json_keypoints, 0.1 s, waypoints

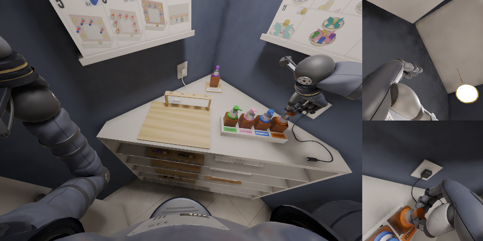R 444 -461 1027, 0 0 -100, 15 -99 0, 14, tips 15 30 124, 24 59 125, 6 58 125, -10 43 56, -22 42 51. L 344 219 1435, 32 -63 70, 20 -68 -71, 96, tips 15 12 123, 21 -106 124, 4 -106 125, -13 -107 122, -28 -104 102. Camera 126 -3 1394, 62 -3 -78, -4 -100 0
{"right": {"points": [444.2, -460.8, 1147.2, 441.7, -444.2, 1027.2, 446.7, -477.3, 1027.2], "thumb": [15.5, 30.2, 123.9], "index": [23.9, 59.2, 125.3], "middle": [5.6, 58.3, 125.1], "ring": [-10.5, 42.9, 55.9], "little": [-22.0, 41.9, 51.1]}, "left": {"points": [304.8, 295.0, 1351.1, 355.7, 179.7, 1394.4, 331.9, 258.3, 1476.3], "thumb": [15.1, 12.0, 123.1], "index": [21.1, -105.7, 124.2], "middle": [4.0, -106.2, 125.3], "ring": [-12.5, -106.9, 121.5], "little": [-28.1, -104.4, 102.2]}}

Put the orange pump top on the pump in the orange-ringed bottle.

{"right": {"points": [444.3, -460.5, 1141.1, 442.7, -450.5, 1021.1, 445.7, -470.2, 1021.1], "thumb": [16.4, 44.4, 119.7], "index": [22.1, 51.3, 122.2], "middle": [6.0, 50.5, 121.4], "ring": [-10.2, 42.5, 56.0], "little": [-21.3, 41.0, 51.8]}, "left": {"points": [304.5, 295.6, 1351.2, 355.4, 180.3, 1394.5, 331.6, 258.9, 1476.4]}}
